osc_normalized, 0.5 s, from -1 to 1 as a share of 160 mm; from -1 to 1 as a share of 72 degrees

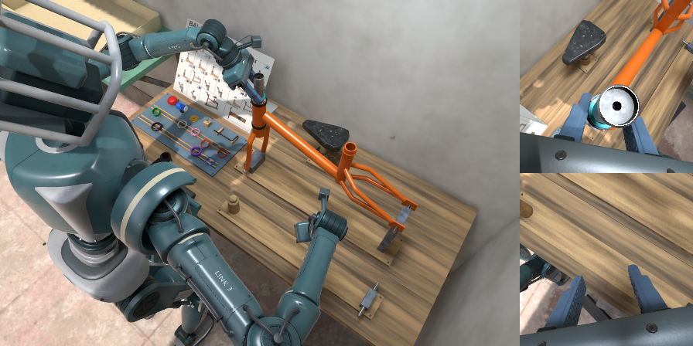R 317 -426 199, 26 26 -93, 71 -70 0, 54. L 511 -99 373, 25 -53 -81, -90 -44 0, 38. Base. Camera -114 -582 1106, 45 35 -82, 61 -79 0

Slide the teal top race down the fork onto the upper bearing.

[0.000, 0.000, 0.000, 0.000, 0.000, 0.000, 0.03, 0.002, -0.003, -0.030, 0.000, 0.000, 0.000, 0.11, 0.000, 0.000, 0.000]
